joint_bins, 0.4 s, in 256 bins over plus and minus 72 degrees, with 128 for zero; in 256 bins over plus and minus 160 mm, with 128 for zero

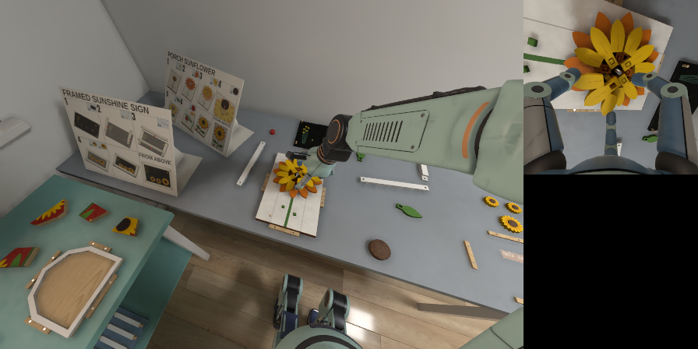R joints -21 8 114 5 33 32, 427 196 77, 19 20 -96, 95 -29 13, 86, tips 0 -56 147, 36 21 146, -47 28 147. Torso joints 117. Base. Camera 59 233 574, 53 18 -83, 32 -95 0

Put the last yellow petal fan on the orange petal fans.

128 129 129 128 126 127 127 128 128 128 128 128 128 128 128 128 128 128 128 128
